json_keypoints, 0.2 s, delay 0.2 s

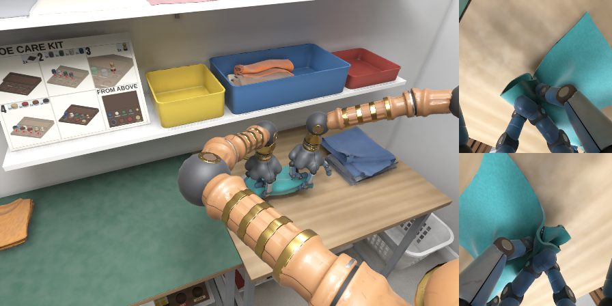R 778 -45 80, 4 7 -100, -100 2 -4, 15, tips 0 -14 181, 139 0 161, 1 21 184, 22 0 137. L 789 112 80, 3 -7 -100, 100 -2 4, 13, tips 0 14 181, 140 0 161, 0 -19 183, 23 0 138. Base. Camera 85 512 920, 72 -27 -64, -35 -94 1
{"right": {"points": [773.4, -53.3, 199.6, 795.2, -45.6, 80.6, 760.5, -44.8, 79.4], "thumb": [0.0, -13.7, 181.0], "index": [138.6, -0.2, 161.3], "middle": [0.6, 20.6, 183.7], "ring": [22.4, -0.2, 137.4]}, "left": {"points": [784.4, 119.9, 199.8, 805.1, 111.3, 80.8, 772.1, 112.1, 79.6], "thumb": [0.0, 13.9, 181.3], "index": [139.7, 0.0, 161.0], "middle": [0.0, -18.8, 183.2], "ring": [22.8, 0.0, 137.5]}, "base": [0.0, 0.0, 0.000]}

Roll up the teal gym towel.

{"right": {"points": [739.6, -53.2, 241.8, 755.3, -45.0, 122.7, 735.3, -44.5, 121.7], "thumb": [0.0, -9.7, 179.2], "index": [139.7, -0.2, 160.3], "middle": [0.4, 10.0, 179.0], "ring": [22.4, -0.2, 137.6]}, "left": {"points": [749.4, 120.8, 241.5, 764.1, 112.4, 122.3, 743.8, 112.8, 121.5], "thumb": [0.0, 9.4, 179.2], "index": [139.8, 0.0, 161.2], "middle": [-0.1, -9.5, 178.8], "ring": [22.6, 0.1, 137.8]}, "base": [0.0, 0.1, 0.000]}
